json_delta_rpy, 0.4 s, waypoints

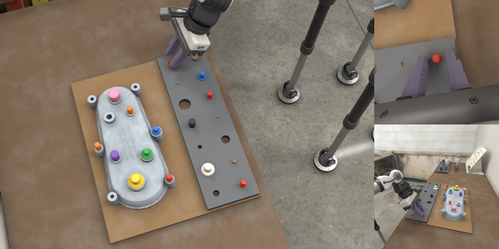R 689 -6 55, 50 0 -87, -1 -100 0, 26. Base. Camera 885 649 1134, -14 -39 -91, -93 36 -1

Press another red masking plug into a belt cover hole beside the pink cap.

{"arm": {"position": {"x": 6.0, "y": -0.6, "z": -14.1}, "rotation": {"roll": 0.0, "pitch": -0.1, "yaw": 0.0}}, "base": {"forward": 0.4, "left": 0.0, "turn_left": 0.0}}
